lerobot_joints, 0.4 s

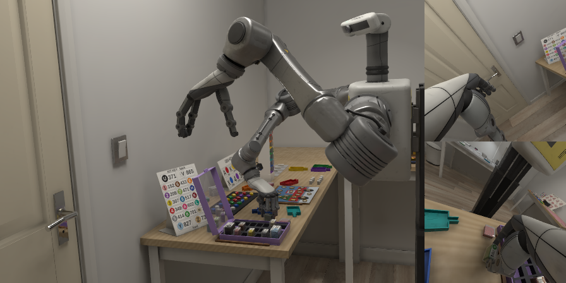R joints 78 51 -99 110 121 -59 -97, 455 -155 34, 0 0 -100, -89 45 0, 19, tips 14 25 134, 16 72 135, 7 47 79, -11 44 70. L joints -17 85 62 130 96 -96 32, 394 515 455, 0 0 -100, -100 0 0, 104, tips 9 10 133, 25 -112 135, 7 -113 135, -11 -113 131. Torso joints 750. Base. Camera -41 1554 609, 38 -91 -16, -93 -37 -6
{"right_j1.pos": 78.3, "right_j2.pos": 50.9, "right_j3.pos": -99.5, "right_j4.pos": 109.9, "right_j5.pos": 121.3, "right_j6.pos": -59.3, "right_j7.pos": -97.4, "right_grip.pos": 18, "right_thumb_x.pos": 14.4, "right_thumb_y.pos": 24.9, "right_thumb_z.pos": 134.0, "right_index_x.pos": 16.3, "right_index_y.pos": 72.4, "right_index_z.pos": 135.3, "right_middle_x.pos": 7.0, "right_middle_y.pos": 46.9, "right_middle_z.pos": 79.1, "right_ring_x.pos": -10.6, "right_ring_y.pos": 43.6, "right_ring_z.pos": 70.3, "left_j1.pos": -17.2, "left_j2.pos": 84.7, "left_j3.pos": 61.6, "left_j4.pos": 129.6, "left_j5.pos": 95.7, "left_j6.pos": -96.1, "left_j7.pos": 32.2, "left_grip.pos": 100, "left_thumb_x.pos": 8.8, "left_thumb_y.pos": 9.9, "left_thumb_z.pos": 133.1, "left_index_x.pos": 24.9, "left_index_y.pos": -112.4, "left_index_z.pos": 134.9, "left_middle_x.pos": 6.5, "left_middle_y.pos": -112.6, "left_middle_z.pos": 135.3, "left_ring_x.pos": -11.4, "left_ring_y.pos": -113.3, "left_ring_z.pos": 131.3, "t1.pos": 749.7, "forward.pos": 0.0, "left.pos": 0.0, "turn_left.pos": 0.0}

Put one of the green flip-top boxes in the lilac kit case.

{"right_j1.pos": 78.8, "right_j2.pos": 51.3, "right_j3.pos": -99.1, "right_j4.pos": 110.5, "right_j5.pos": 121.6, "right_j6.pos": -59.7, "right_j7.pos": -97.1, "right_grip.pos": 3, "right_thumb_x.pos": 15.4, "right_thumb_y.pos": 39.1, "right_thumb_z.pos": 130.8, "right_index_x.pos": 18.4, "right_index_y.pos": 60.9, "right_index_z.pos": 131.7, "right_middle_x.pos": 7.0, "right_middle_y.pos": 47.0, "right_middle_z.pos": 73.6, "right_ring_x.pos": -10.6, "right_ring_y.pos": 43.6, "right_ring_z.pos": 65.9, "left_j1.pos": -17.2, "left_j2.pos": 84.7, "left_j3.pos": 61.6, "left_j4.pos": 129.6, "left_j5.pos": 95.7, "left_j6.pos": -96.1, "left_j7.pos": 32.2, "left_grip.pos": 100, "left_thumb_x.pos": 8.8, "left_thumb_y.pos": 9.9, "left_thumb_z.pos": 133.1, "left_index_x.pos": 24.9, "left_index_y.pos": -112.4, "left_index_z.pos": 134.9, "left_middle_x.pos": 6.5, "left_middle_y.pos": -112.6, "left_middle_z.pos": 135.3, "left_ring_x.pos": -11.4, "left_ring_y.pos": -113.3, "left_ring_z.pos": 131.3, "t1.pos": 749.8, "forward.pos": -0.1, "left.pos": 0.2, "turn_left.pos": 0.0}
